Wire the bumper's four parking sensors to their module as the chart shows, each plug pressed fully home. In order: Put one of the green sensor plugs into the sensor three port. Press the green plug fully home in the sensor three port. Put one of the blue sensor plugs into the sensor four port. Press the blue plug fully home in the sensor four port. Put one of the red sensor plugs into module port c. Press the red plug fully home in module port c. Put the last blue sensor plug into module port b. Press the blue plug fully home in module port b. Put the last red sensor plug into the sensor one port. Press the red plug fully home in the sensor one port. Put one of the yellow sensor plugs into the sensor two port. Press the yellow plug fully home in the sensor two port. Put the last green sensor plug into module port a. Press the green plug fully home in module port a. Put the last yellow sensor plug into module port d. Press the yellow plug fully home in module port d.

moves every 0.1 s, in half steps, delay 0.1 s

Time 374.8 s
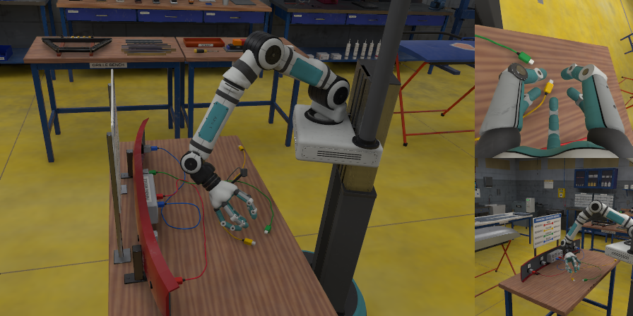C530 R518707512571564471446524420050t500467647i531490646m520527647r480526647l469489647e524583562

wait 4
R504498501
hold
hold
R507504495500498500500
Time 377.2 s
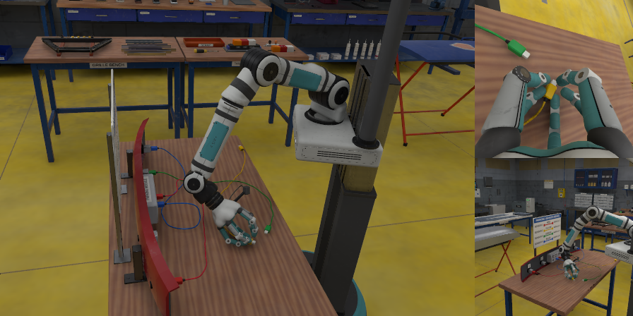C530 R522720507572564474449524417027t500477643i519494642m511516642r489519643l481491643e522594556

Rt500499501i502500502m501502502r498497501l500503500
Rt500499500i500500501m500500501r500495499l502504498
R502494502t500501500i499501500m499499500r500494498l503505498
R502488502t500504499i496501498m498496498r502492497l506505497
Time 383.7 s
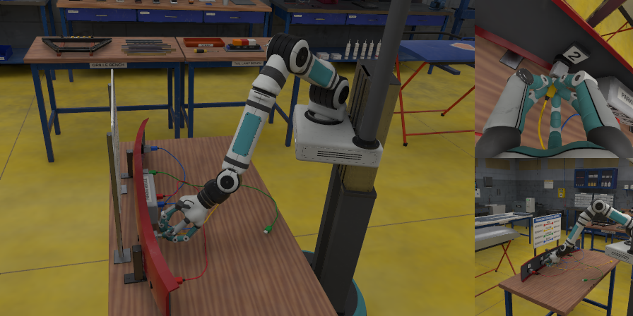C530 R457707493428567483499523597018t500482643i513496641m509512641r493518643l484490643e540579547

R494496501
R494496501
hold
R496498501
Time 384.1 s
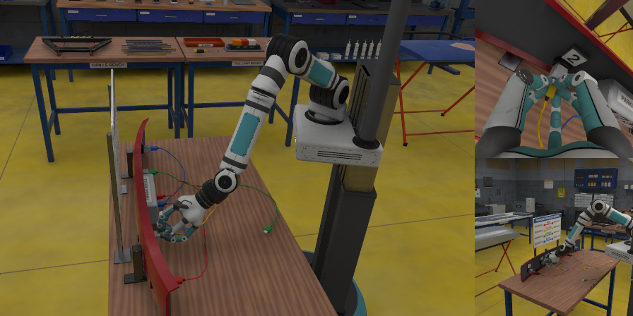C530 R456707493428567483498523597018t500482643i513496641m509512641r493518643l484490643e539580547

hold
Rl504506498
hold
hold
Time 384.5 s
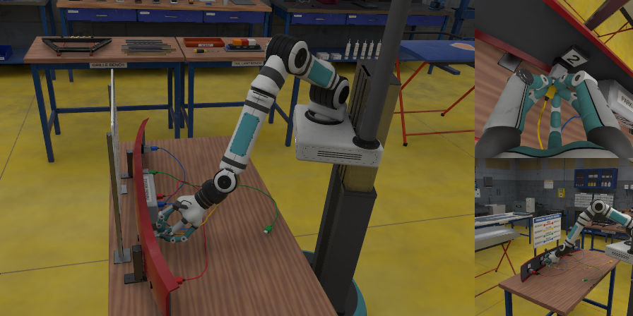C530 R456707493428568483499523597018t500482643i513496641m509512641r493517643l484490643e539580547

hold
R496496501
R494494501
R492494500502500502500
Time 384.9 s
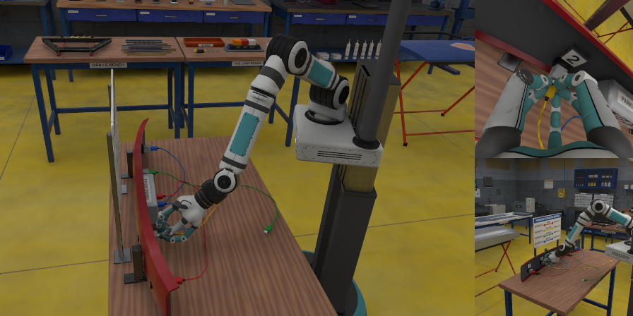C530 R456707493428568483499523597018t500482643i513496641m509512641r493517643l484490643e539580547

R490494500
hold
hold
R494498501
hold
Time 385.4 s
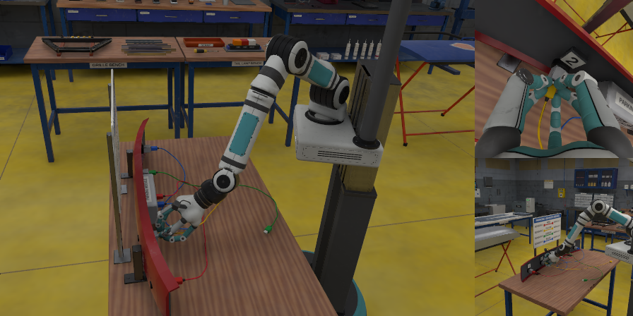C530 R455706492428567483498522598019t500482643i513496641m509512641r492518643l483491643e539580547

hold
hold
hold
R490496498
R486496497
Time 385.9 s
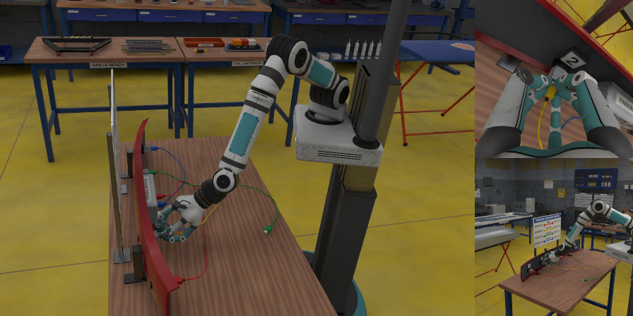C530 R455706492428567484498522598019t500482643i513496641m509512641r492518643l483491643e539580547

R486496497
hold
hold
hold
R496496501497500516500r501493497
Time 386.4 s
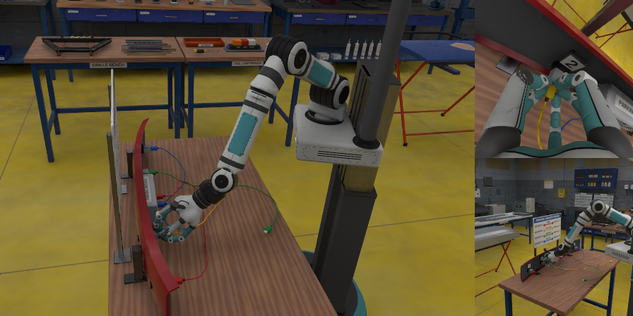C530 R454706492428567484498522598019t500482643i513496641m509512641r492518643l483491643e538581547

R500494502493498531500t500498501i503499502m501502501r499496499l501504499
R503492503490498537500t500492502i510497504m505508503r495501501l495502501
R503488503487498538500t500489503i514495505m508512505r492506503l490500503
R507488504489498539500t500490503i512496504m508510504r492505503l490499503
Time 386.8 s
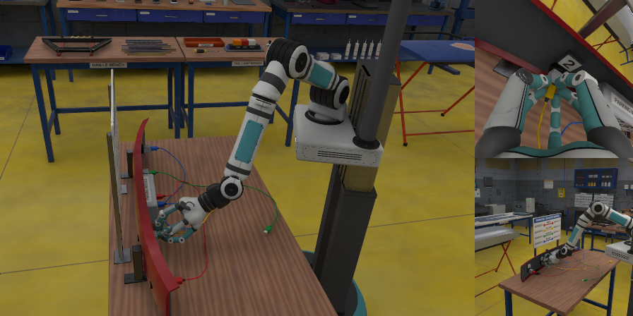C530 R454705492418554481494525597023t500480644i516495643m510514642r490519644l481491644e539583544

R513492505490498535500r493504502l492499502
R519498506493498523500r497502501l496499501
R523500507497498512500t500502500i499500500m500500501r501499500l501501500
R524502510t500505500i496501500m497497501r503496500l505501500
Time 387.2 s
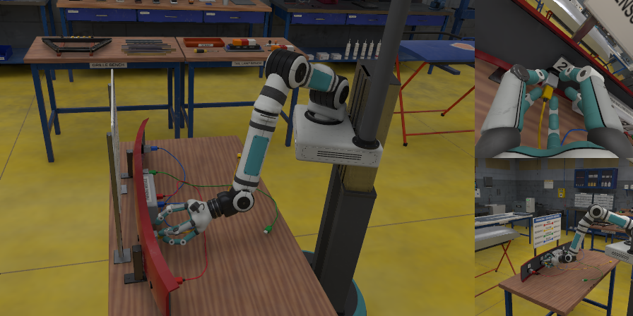C530 R456703493409533476486529595044t500470647i528491646m517523646r482524647l471491647e539589540

R525506508500500502500t500506500i496502500r503496500
R515506505t500505500i496502500m497495500r503496500l505501500
R507504504t500505500i496502500m496495499r503496500l505502500
R502504502t500505500i495501500m497495500r503496500l505502500
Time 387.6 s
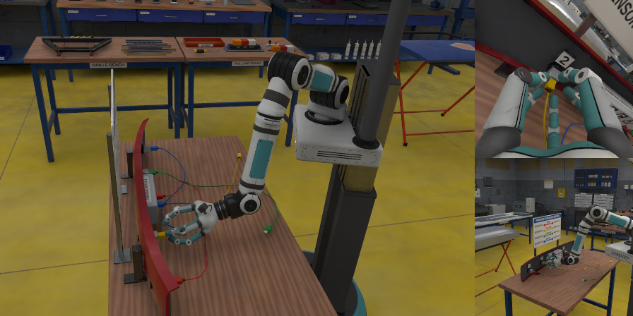C530 R460705494408531476485529594034t500476647i524492646m515520647r485521647l475492647e540590539

R502504500i495501500r503496500l505502500
R502504500t500503498i496501498m497497498r503497498l504501498
R502502502t500506497i492503496m494492495r506493496l509503496
R500500502t500500501i499500500m499500500r501499500l501500500
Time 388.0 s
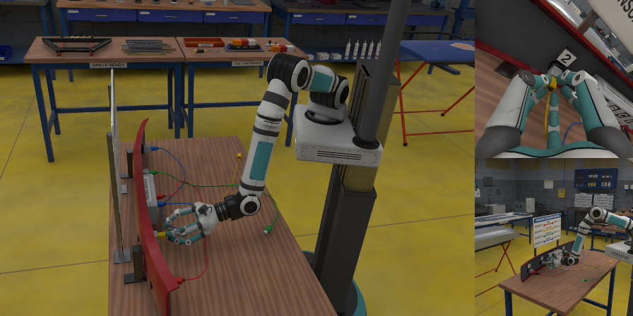C530 R460706494408531476485529595023t500481646i519494646m512516647r488516646l481494646e540591538

R496498501t500498502m501502502
R492496498i503499502r498502502l497499502
R490496498t500499500
R486494497r499501501
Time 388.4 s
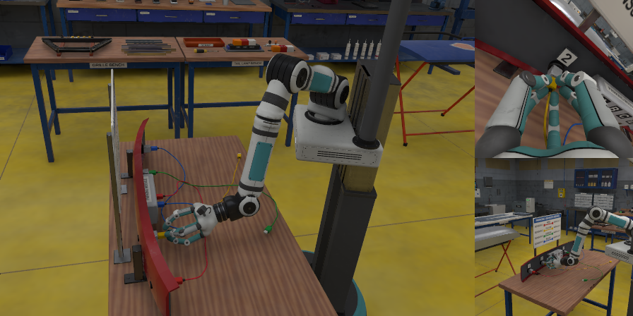C530 R460707494408531476485529595021t500481647i517494646m510515647r489515646l482494646e540592538

R482492496m501500500
R479492495
R473492494r500501501
R469492493l500499501
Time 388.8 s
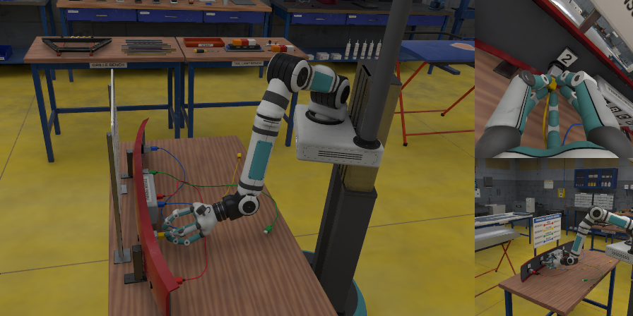C530 R459706494408532476486529595022t500481647i518494646m511515647r488515646l481494646e539592539

R467492491
R467492493r501501502
R467492493l501499502
Rl501498502
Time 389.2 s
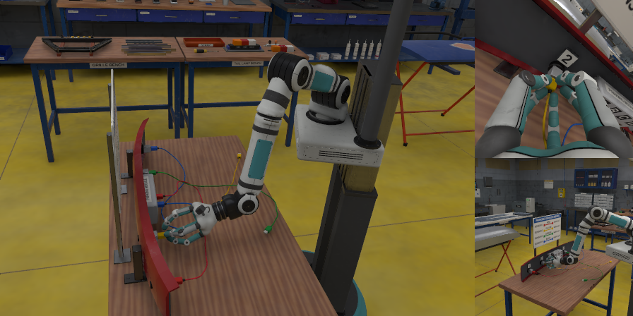C530 R459706493409534476486528595023t500481647i518494646m511515647r487516646l481495646e539591539

hold
R469494493r502500502
R479494495l502498502
R488494499
R498496502r502501502l502497502
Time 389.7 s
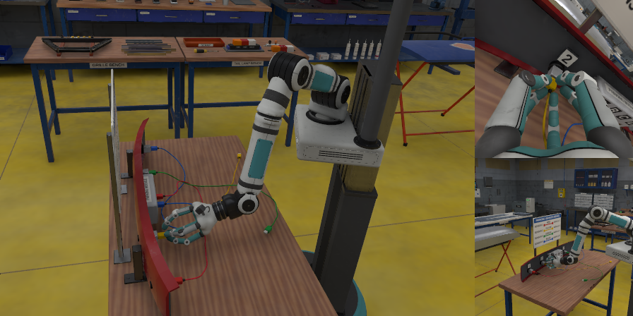C530 R459706493409534476486528595023t500481647i518494646m511515647r488516647l481495647e540591539

R505492503t500498500i502500501m501502500r501502502l500497501
R522470503500500498500t500495500i505498500m503504500r499506501l496495500
R538448502503500488500t500492500i508497500m505507500r495508500l491495499
R546428498503500486500t500490500i510497500m506509500r493508498l489497499
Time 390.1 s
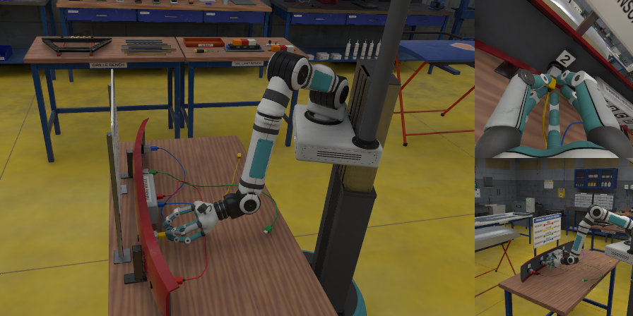C530 R461704494409533476486529595026t500479647i519494647m512517647r489518649l481492648e541588539

R542422495503500486500t500491500i510497500m506508500r493507498l490499499
R535420491503500486500
R529424490503502486500m502503500
R518442492503502488500
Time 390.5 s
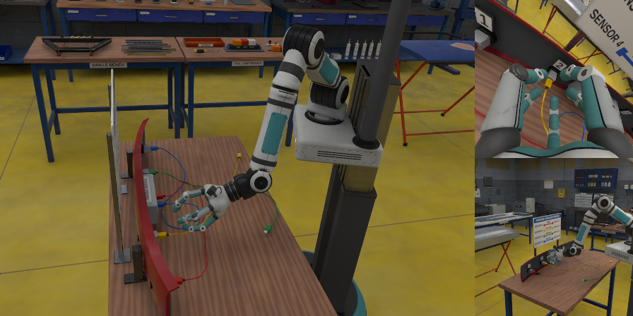C530 R470689492413543477489528595047t500468647i530490646m519525647r482526647l470490647e551571546

R507464495502500490500
R500482500
R500492502500500498500
hold
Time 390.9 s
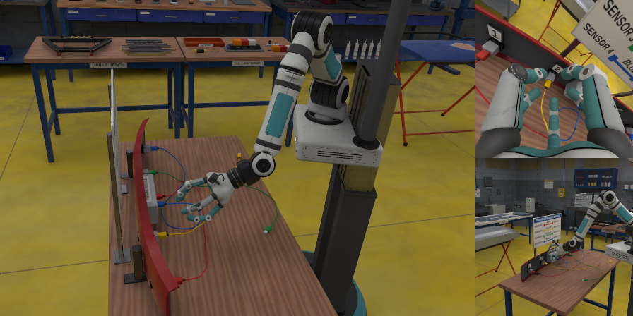C530 R472680491416550478491527596050t500467647i531490646m519527647r481527647l469490647e555563551

hold
B500499500
B498491500
B494477500
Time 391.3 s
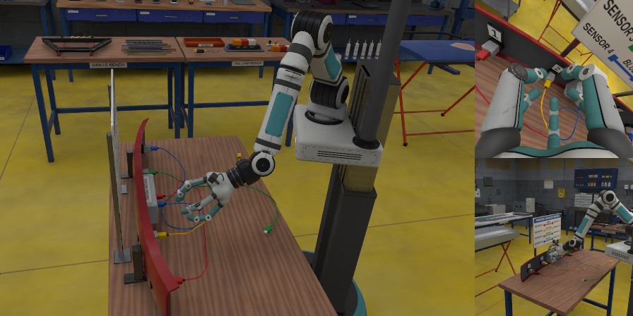C530 R472680491416550478491527596050t500467647i531490646m519527647r481527647l469490647e555563552

R503496507500500500500 B491462500
B488451501
B487447501
R502498500 B488451501
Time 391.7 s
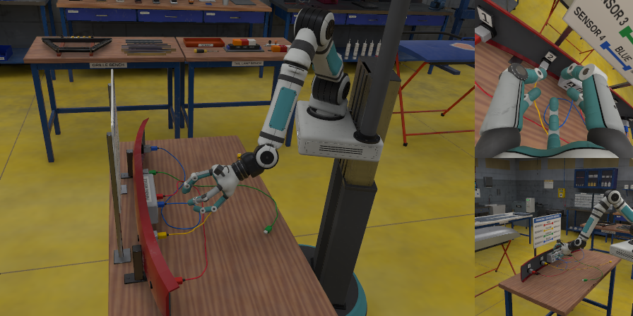C530 R477680505416550478491527596050t500467647i531490646m519527647r481527647l469490647e560562566

B491461500
B494474500
hold
hold
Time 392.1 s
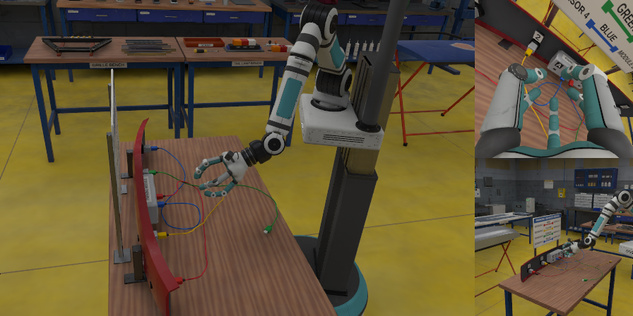C530 R483680523416550478491527596050t500467647i531490646m519527647r481527647l469490647e566563583

hold
hold
hold
hold
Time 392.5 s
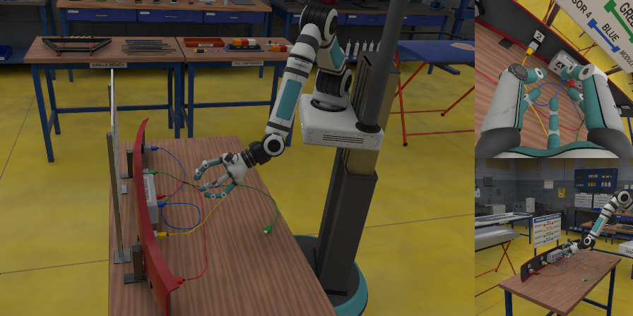C530 R483681521416550478491526596050t500467647i531490646m519527647r481527647l469490647e565563582

hold
hold
R504498501
R511494505500498500500
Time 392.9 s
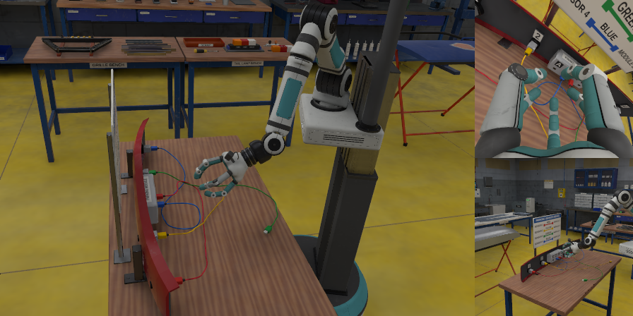C530 R483680522416550478491527596050t500467647i531490646m519527647r481527647l469490647e566563582

R525492508500492498500
R553488510501482496500
R579488512501470494500
R591492513504462493500
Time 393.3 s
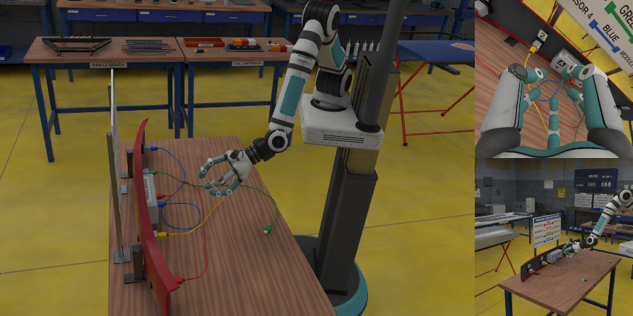C530 R491679523420552471482526595050t500467647i531490646m519527647r481527647l469490647e570557587

R593502513504458493500
R592512511504456493500
R588522510506456491500
R587530507506456491500
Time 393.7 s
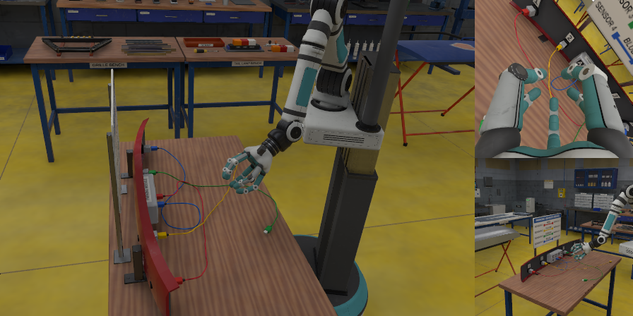C530 R509679524432556452459525588050t500467647i531490646m519527647r481527647l469490647e574552592

R585538507506456493500
R585550507506460493500
R583562504506464493500
R577572503505472497500
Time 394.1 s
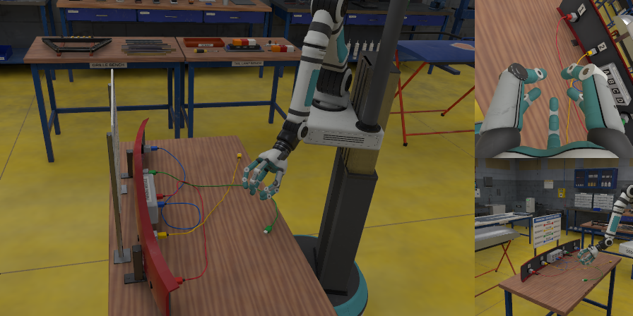C530 R530690525455562436433524570050t500467647i532490646m519527647r481527647l469490647e573554590

R567574503502482498500
R551564503500490498500
R532546505
R518526504
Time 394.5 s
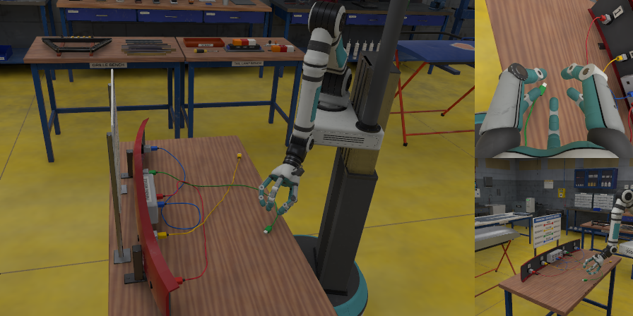C530 R542703525463564433426523563050t500467647i532490646m519527647r481527647l469490647e571562580

R507510504
R502502502
hold
hold
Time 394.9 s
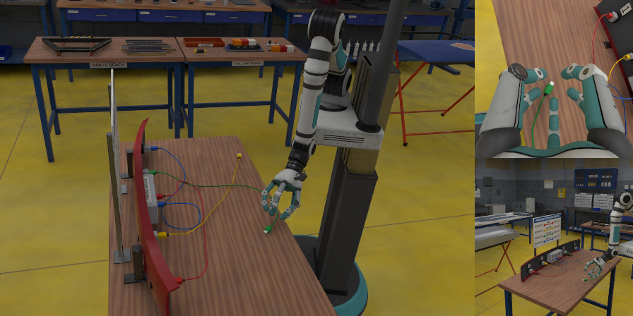C530 R544707526464564432425524562050t500467647i532490646m519527647r481527647l469490647e571565577

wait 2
R494504499500504500500
R487510495500510500500
R481520492500512500500
R482528490500512500500
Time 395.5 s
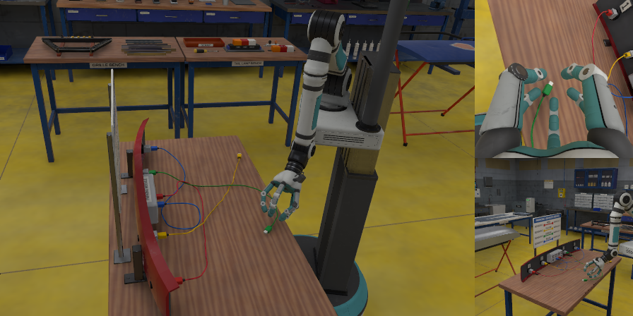C530 R542709525461564434428524566050t500467647i532490646m519527647r481527647l469490647e570568574

R483534492500508500500
R488532497
R494526501
R498518502
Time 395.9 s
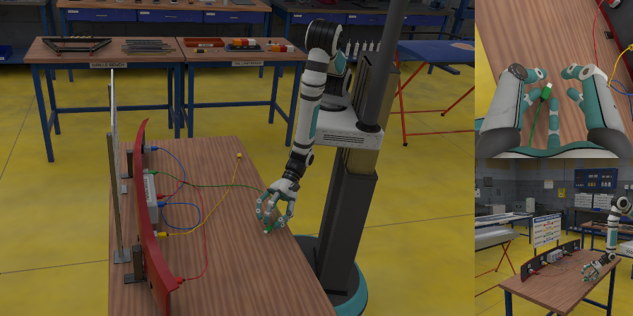C530 R539716523458564436431524569050t500467647i532490646m519527647r481527647l469490647e568575570

R502512502
R502506502t500502500i499500500m499498500r501499500l502501500
R502504502m498498499r501498499l502501499
R502504502t500505498i494502498m496494497r504494498l507502497
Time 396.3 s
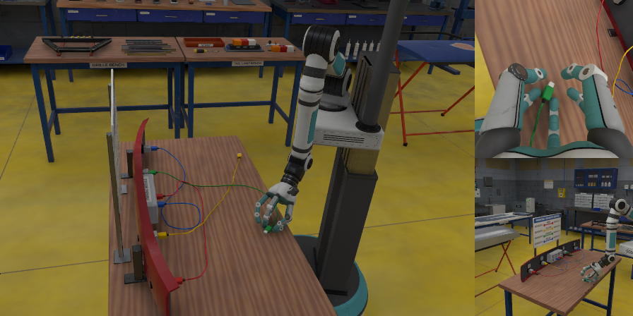C530 R539719523458564436431524569048t500468647i531490646m519526647r481526646l470490647e567577568

R503504505t500508497i489504496m493490496r506490496l511504496
R503504505t500508497i488504496m493490496r506490496l511504496
Rt500506498i491503497l508503497
Rt500504499i494502498m496495498r503494498l506504498
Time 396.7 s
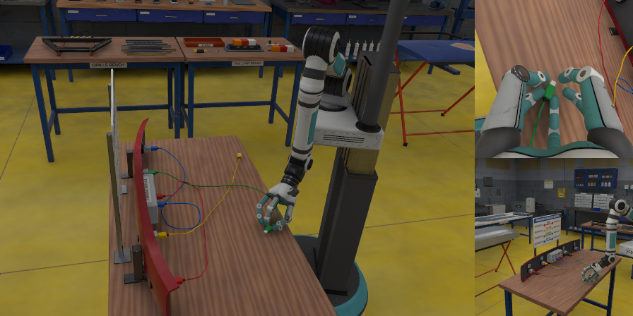C530 R539720524458565436431524569031t500476644i522493643m513518643r487520644l478491644e567577568

R502498502t500503499r502494498l505504498
Rt500500501i501500501m501501501r499497500l501503500
R502496502t500501500i500500501m500500501r500495498l503504498
R500494502t500501500i499500500m500499500r500494498l504504498
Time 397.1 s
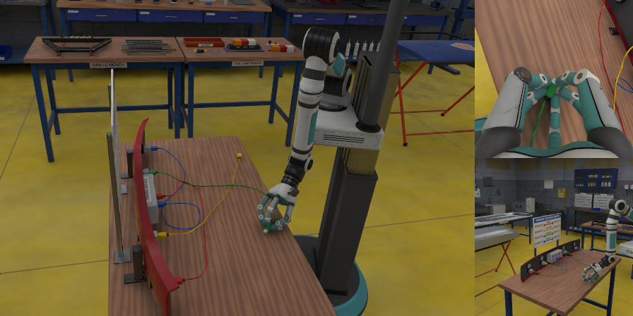C530 R539720524458564436431524569023t500479643i517494642m510514642r490519643l481491643e567578568

R500490502t500503499i496501499m498497499r502492498l506505498
R500484502
R502476502r501493498
R502470502t500501500
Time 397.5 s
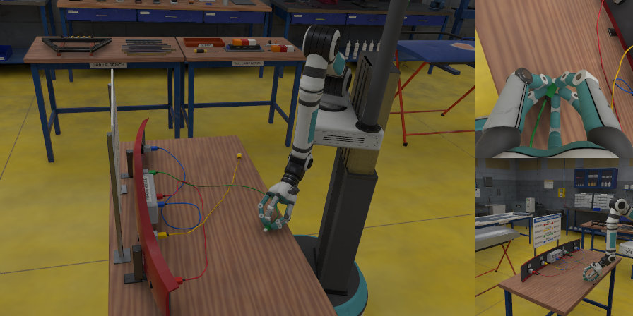C530 R539717524458564436431524569019t500482643i515495642m509512641r492518644l484490643e568575570

R502464500
R502460500
R502462502
R500470502
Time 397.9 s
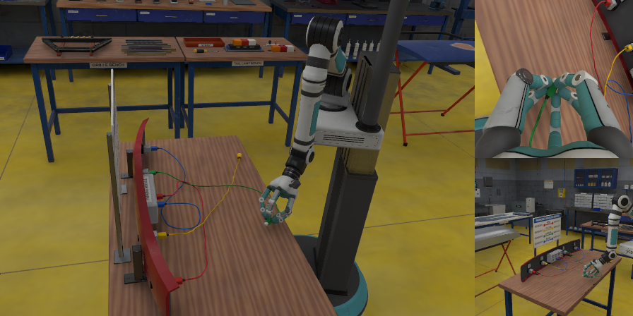C530 R539711524458564436431524569019t500482643i514495641m509511641r492518644l484490643e570569573

R500482502
hold
hold
hold
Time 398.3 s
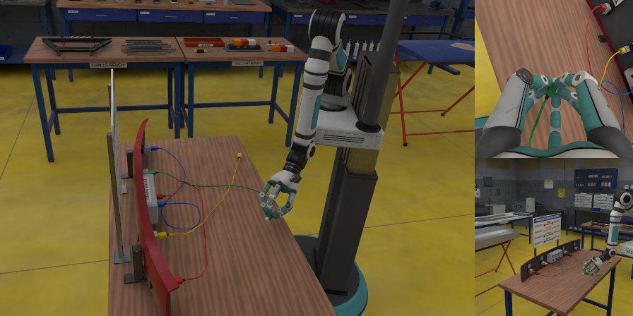C530 R539707524458564436431524569019t500482643i514495641m509511641r492518644l484490643e571565576

hold
hold
R500498502
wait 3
R489494502500506500500
R475490501500512500500r500493497
R450482503500522500500
